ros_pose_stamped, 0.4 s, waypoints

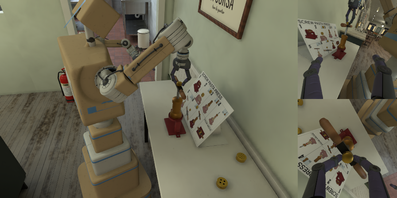R 415 -183 334, 0 0 -100, -55 84 0, 23, tips 0 -20 146, 0 20 146. L 386 180 256, -2 -98 -18, -94 -4 33, 126, tips 0 75 146, 0 -74 147. Base. Camera -142 -889 886, 37 71 -60, 89 -46 0
right_pose: {position: {x: 0.4147, y: -0.1831, z: 0.3336}, orientation: {x: -0.286, y: 0.958, z: -0.001, w: 0.001}}
right_gripper: {position: 0.0231}
right_thumb: {thumb_x: 0.0000, thumb_y: -0.0200, thumb_z: 0.1458}
right_index: {index_x: 0.0000, index_y: 0.0197, index_z: 0.1464}
left_pose: {position: {x: 0.3862, y: 0.1803, z: 0.2561}, orientation: {x: 0.623, y: -0.448, z: 0.366, w: 0.527}}
left_gripper: {position: 0.1261}
left_thumb: {thumb_x: 0.0000, thumb_y: 0.0746, thumb_z: 0.1460}
left_index: {index_x: 0.0000, index_y: -0.0741, index_z: 0.1465}
base: {forward: 0.0000, left: 0.0000, turn_left: 0.000}

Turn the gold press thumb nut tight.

right_pose: {position: {x: 0.4141, y: -0.1834, z: 0.3344}, orientation: {x: 0.132, y: 0.991, z: 0.000, w: 0.001}}
right_gripper: {position: 0.0083}
right_thumb: {thumb_x: 0.0000, thumb_y: 0.0046, thumb_z: 0.1349}
right_index: {index_x: 0.0000, index_y: -0.0144, index_z: 0.1294}
left_pose: {position: {x: 0.3863, y: 0.1800, z: 0.2561}, orientation: {x: 0.623, y: -0.448, z: 0.366, w: 0.526}}
